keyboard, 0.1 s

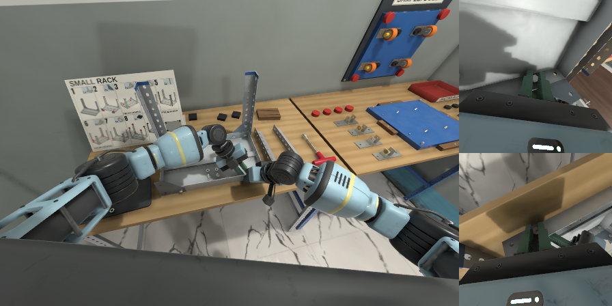R 74 552 348, -40 84 35, -91 -35 -21, 12. L 62 554 378, 56 80 -21, 83 -53 17, 12. Base. Head 5 49. Camera 576, 0 75 66, 100 0 0

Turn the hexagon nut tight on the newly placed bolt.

R> x12 L> x9
